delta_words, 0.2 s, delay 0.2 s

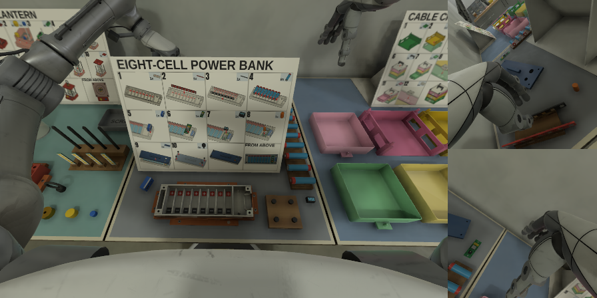R 301 232 498, 0 100 0, 1 0 100, 104, tips 9 -10 133, 25 112 135, 7 113 135, -11 113 131. L -195 372 583, 3 100 -1, -98 3 19, 25, tips 15 -27 134, 26 -68 136, 6 -68 135, -11 -43 72. Base. Camera 458, 0 82 57, 100 0 0

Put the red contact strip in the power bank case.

R right 0 L left 10 down 23 away 13 cw 11 tipleft 1 close 10t501493500i500502500m500503500r500500499 B500500500
